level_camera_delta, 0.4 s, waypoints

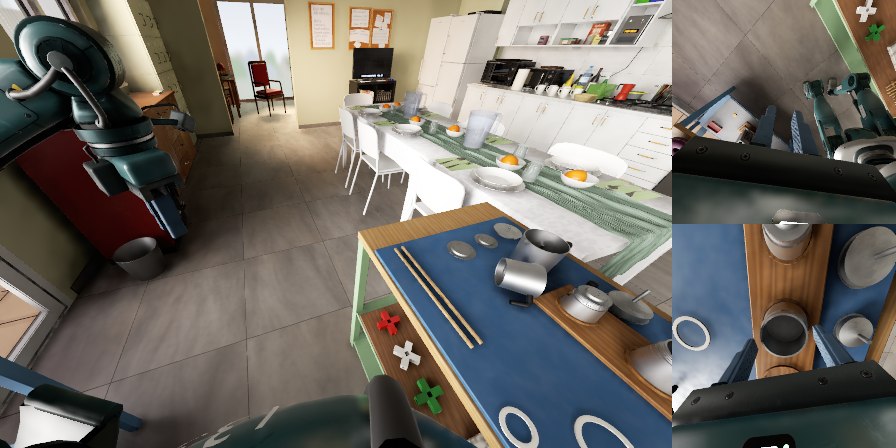R 596 394 149, -8 99 7, 84 3 55, 78. L -257 219 273, -1 100 -1, 82 0 -57, 23. Base. Head 11 39. Camera 1314, 0 62 78, 100 0 0

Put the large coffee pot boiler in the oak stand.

R507474455499502500517 L500500500 B500500500
